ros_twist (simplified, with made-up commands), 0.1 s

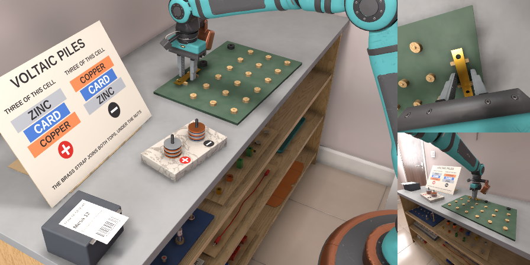R 834 172 26, 0 0 -100, 97 25 0, 33. Camera -182 1039 775, 60 -54 -59, -67 -75 1

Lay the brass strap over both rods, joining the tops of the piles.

twist: {linear: {x: 0.002, y: -0.005, z: -0.005}, angular: {x: 0.00, y: 0.00, z: 0.00}}
gripper: {position: 0.000}
